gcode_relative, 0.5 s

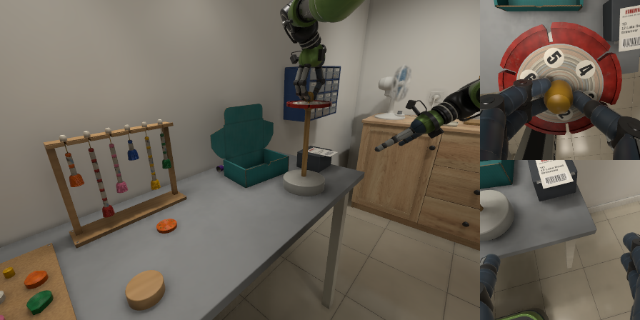R 329 -440 168, 70 -13 -70, -19 -98 0, 126, tips 0 -75 146, 12 74 147, -12 74 147. L 549 -270 333, 1 1 -100, -25 -97 -1, 20, tips 0 19 145, 12 -18 146, -12 -18 146. Base. Camera 171 430 396, 67 -66 -35, -71 -70 -4

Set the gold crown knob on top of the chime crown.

T2 G91 G1 X-0.3 Y-0.1 Z-0.5 A0.2 B-0.1 C-19.1 S5.5
